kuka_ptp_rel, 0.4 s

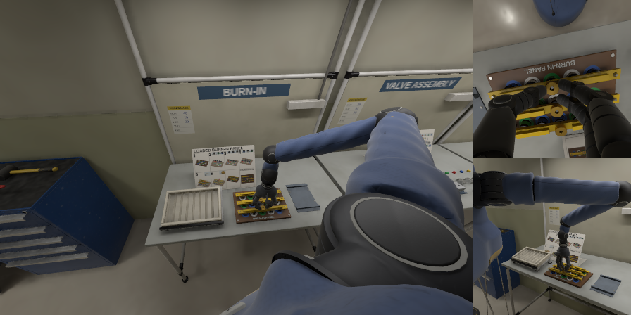R joints 77 80 -109 125 -65 -19 85, 455 -494 86, 0 0 -100, 70 72 0, 19, tips 0 -21 176, 15 20 178, -15 20 178. Torso joints 922. Base. Camera 123 -61 888, 62 -45 -64, -59 -81 0

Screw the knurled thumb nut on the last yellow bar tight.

PTP_REL {A1 2.04, A2 -0.06, A3 -2.28, A4 -0.22, A5 0.62, A6 0.56, A7 -41.38}
GRIP(19.3)
